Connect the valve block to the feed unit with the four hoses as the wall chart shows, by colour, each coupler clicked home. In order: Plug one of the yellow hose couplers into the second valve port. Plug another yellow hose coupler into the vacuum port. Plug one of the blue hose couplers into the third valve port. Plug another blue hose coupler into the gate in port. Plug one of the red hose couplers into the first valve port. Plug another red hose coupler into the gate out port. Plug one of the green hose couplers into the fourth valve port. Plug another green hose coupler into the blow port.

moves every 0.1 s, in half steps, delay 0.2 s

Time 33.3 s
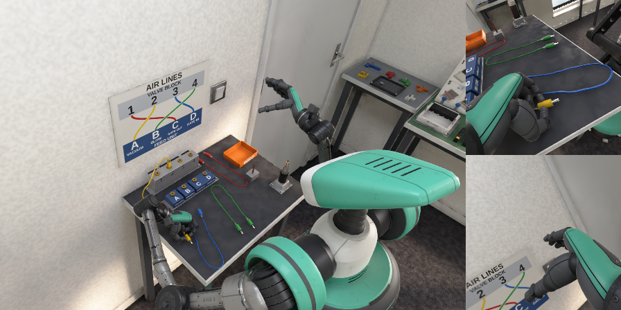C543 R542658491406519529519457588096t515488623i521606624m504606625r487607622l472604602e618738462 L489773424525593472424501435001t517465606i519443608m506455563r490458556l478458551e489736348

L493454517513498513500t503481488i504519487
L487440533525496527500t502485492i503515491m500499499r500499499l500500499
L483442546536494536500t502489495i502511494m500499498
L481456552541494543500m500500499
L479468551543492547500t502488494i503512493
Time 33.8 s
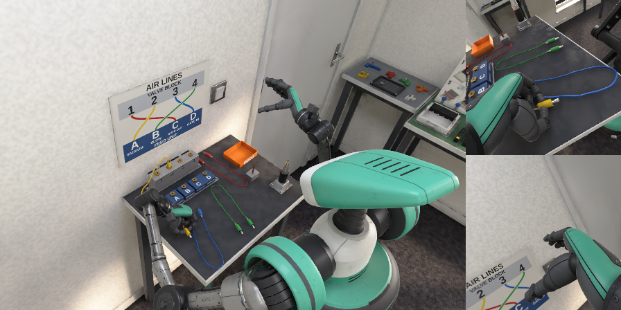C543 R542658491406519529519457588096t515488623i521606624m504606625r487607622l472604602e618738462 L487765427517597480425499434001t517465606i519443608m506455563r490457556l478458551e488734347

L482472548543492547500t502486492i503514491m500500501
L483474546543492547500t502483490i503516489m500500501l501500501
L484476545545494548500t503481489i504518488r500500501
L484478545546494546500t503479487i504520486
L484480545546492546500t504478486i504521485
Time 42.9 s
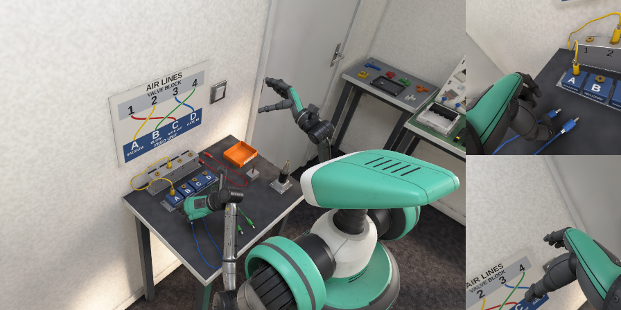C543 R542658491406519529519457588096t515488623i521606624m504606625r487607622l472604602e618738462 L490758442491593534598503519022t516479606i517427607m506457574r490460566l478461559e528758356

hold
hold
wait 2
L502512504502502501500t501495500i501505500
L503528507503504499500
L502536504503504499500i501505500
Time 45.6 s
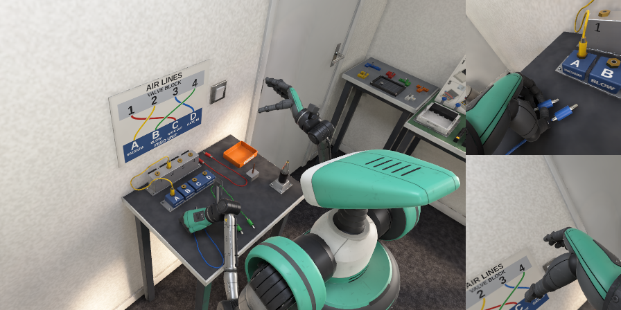C543 R542658491406519529519457588096t515488623i521606624m504606625r487607622l472604602e618738462 L491772442491593537597500524000t518466606i519444608m507457567r491460559l479461554e529759351

L501486503499502502500m500499498r499499499l500499499
L498466506498504503500
L492446529487514513500
L487438554474528524500m500499499r500499499l500499499
L482442572464538531500
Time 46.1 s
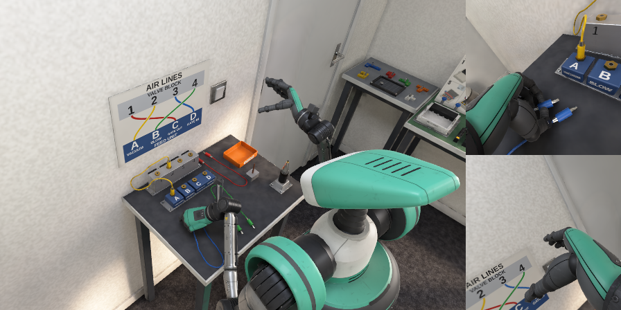C543 R542658491406519529519457588096t515488623i521606624m504606625r487607622l472604602e618738462 L490769443490593536597501523001t517466606i519444608m507456564r490459557l478459552e529759352

L482454572460542533500
L483464568459542535500
L484468562461544536500e452460542
L487472559461544536500
L488474557459546535500
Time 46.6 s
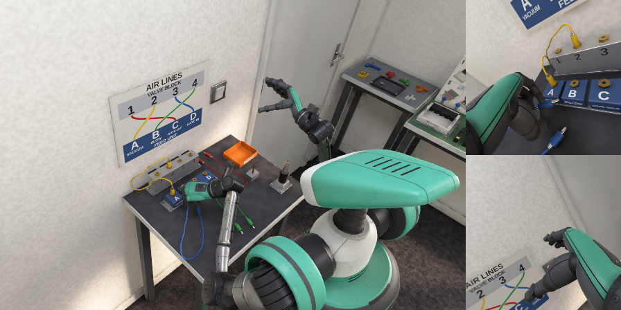C543 R542658491406519529519457588096t515488623i521606624m504606625r487607622l472604602e618738462 L486757458473595513595529488001t518466606i519444608m507455563r490458556l478458551e517750368

L489474555459546535500
L487474554460544533500
L488476553462544535500
L488476553462546535500
L488476553459546535500
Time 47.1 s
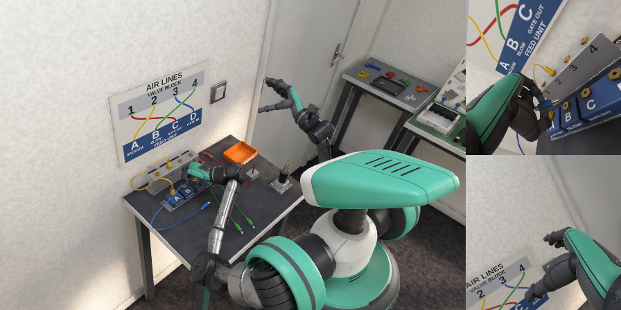C543 R542658491406519529519457588096t515488623i521606624m504606625r487607622l472604602e618738462 L482749472445583496569543442001t518466606i519444608m507455563r490458556l478458551e508740377

L487476554459546535500
L486476556460544533500e473458515
L485474558460546533500
L480470564460546533500
L479470570460546533500
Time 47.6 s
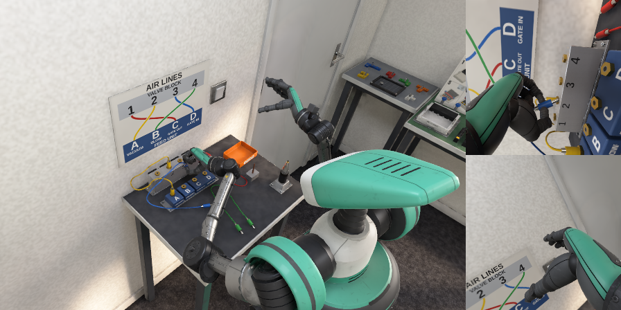C543 R542658491406519529519457588096t515488623i521606624m504606625r487607622l472604602e618738462 L478742486420559497527531409001t518466606i519444608m507455563r490458556l478458551e502731382

L476494564469536527500
L474526545480526518500
L481536524490516508500
L494518508496508502500
hold
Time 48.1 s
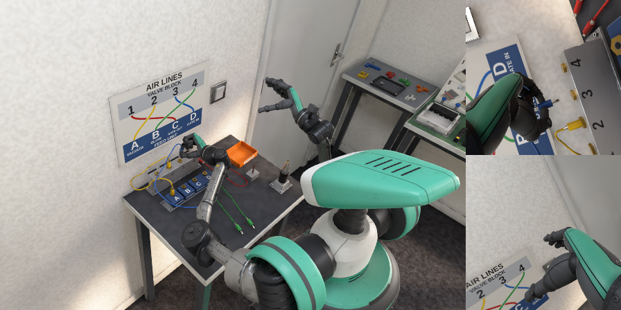C543 R542658491406519529519457588096t515488623i521606624m504606625r487607622l472604602e619738462 L472738502408537510491505401001t518466606i519444608m507455563r490458556l478458551e500721389

hold
hold
L500502500
L499504497500500500500
L501508496498500503500
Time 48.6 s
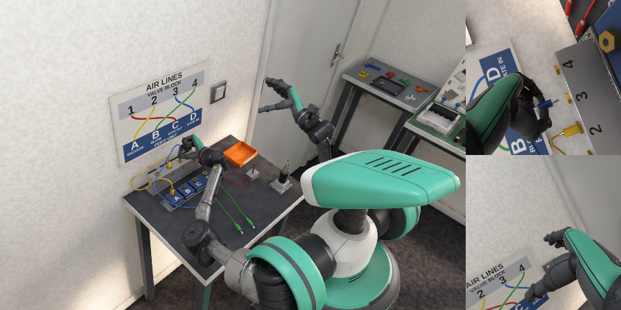C543 R542658491406519529519457588096t515488623i521606624m504606625r487607622l472604602e619738462 L471740503408536513487503401001t518466606i519444608m507455563r490458556l478458551e500721389

L502512494
L502514497
L501514498
L501514498
L501512498
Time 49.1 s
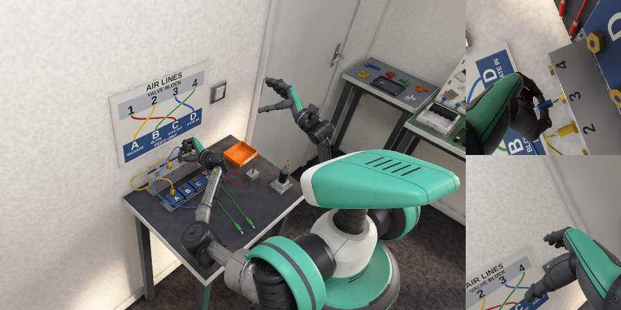C543 R542658491406519529519457588096t515488623i521606624m504606625r487607622l472604602e619738462 L471743502407535513487502401001t518466606i519444608m507455563r490458556l478458551e500722388

hold
L500504500499500502500
hold
hold
L499508497
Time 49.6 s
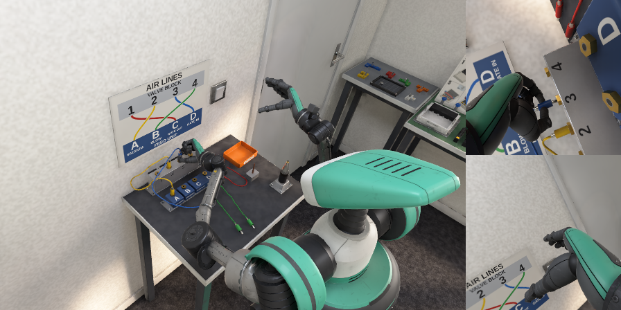C543 R542658491406519529519457588096t515488623i521606624m504606625r487607622l472604602e619738462 L471745502407534513487502401001t517466606i519444608m507455563r490458556l478458551e501723388

L498514496
L498520496
L495526497
L496526495
L495530494
L493532493
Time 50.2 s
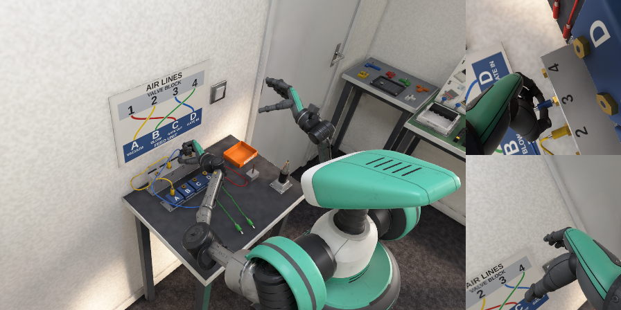C543 R542658491406519529519457588096t515488623i521606624m504606625r487607622l472604602e619738462 L471746502407534513487502401001t517465606i518444608m507455563r490458556l478458551e501724388

L490534493
L492528494
hold
hold
hold
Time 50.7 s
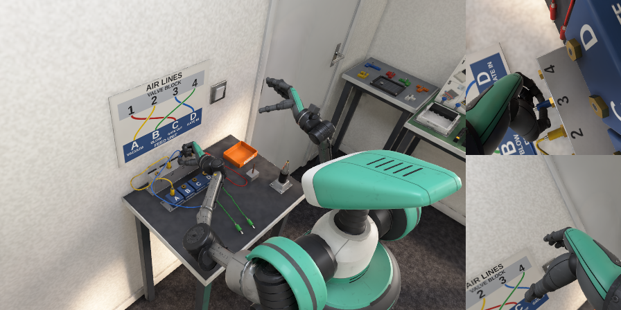C543 R542658491406518529519457588096t515488623i521606624m504606625r487607622l472604602e619738462 L471748502407533514487503401001t516465606i518443608m507455563r490458556l478458551e502724388

L493516495
L497506498
L498500499
L498496499
L498496499
hold
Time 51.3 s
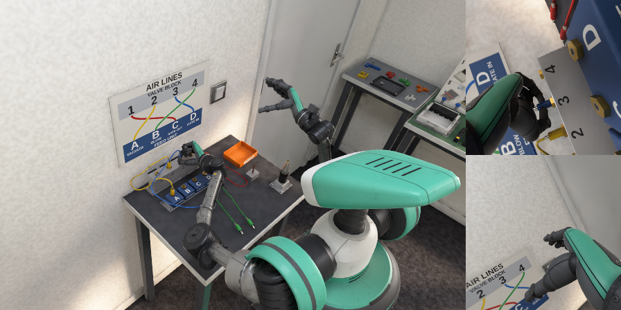C543 R542658491406519529519457588096t515488623i521606624m504606625r487607622l472604602e618738462 L471748502407534513487502401001t517465606i519444608m507455563r490458556l478458551e502724388

hold
Lt501488494i502513493
L499500497t499500500i500501500
Lt500501500i499500500
L504500498t499502499i498499499
L525490495501500498500t500502500i499499499e496498499
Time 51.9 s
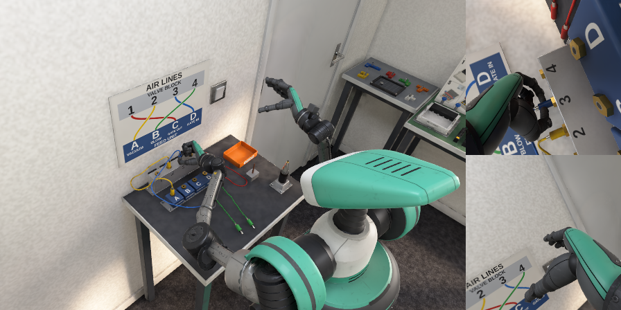C543 R542658491406519529519457588096t515488623i521606624m504606625r487607622l472604602e618738462 L471747502407534513487502401002t518466607i521443609m507455563r490458556l478458551e502724388

L550480491502498494500t500503500i500498499
L571476478502494475500t500508501i499491499m500501504r500500503l500502503
L577480465504490455500t499512500i498486499m500502507r500501504l500501503
L560494454506488441500t499509500m500502507r500502507l501502505
L536508447507486437500t499503500m500500506l500501503
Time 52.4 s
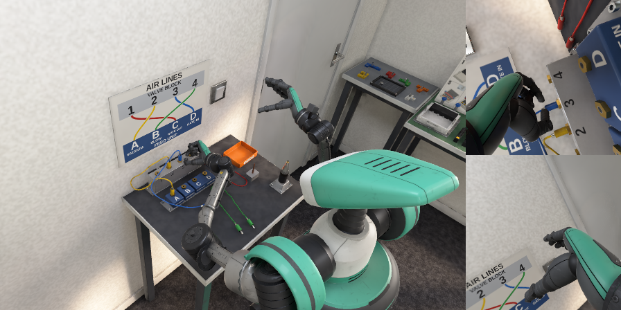C543 R542658491406519529519457588096t515488623i521606624m504606625r487607622l472604602e618738462 L480745499409540511489503401009t517471607i518438608m507455564r490458557l478458551e501725387

L521514444507486437500i500499500m500500505r500500504l500500503
L517514446508486438500t500499500r500500502l500500502
L518514449507486437500r500500502e491524460
L517516451507486437500l500500501
L515516450507486437500r500500501l501500501
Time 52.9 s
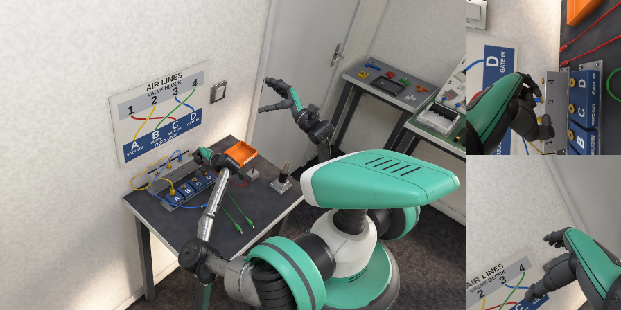C543 R542658491406519529519457588096t515488623i521606624m504606625r487607622l472604602e618738462 L491747486441580507503511401022t516479607i517427608m507457574r490460564l478460557e500732379

L514518447506486438500
L516518448506486438500
L518522445507486437500l500501501
L520528439508488438500
L522536435506488441500
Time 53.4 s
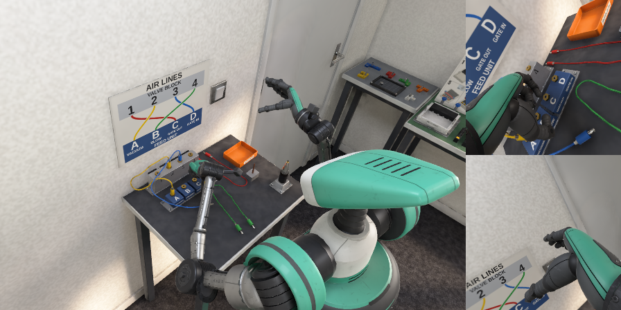C543 R542658491406519529519457588096t515488623i521606624m504606625r487607622l472604602e618738462 L497752473491599508521510403021t516478607i517428608m507457574r490460566l479460558e500739367

L517546451504490455500
L509552472503494471500
L502536489502498487500
hold
L500502500
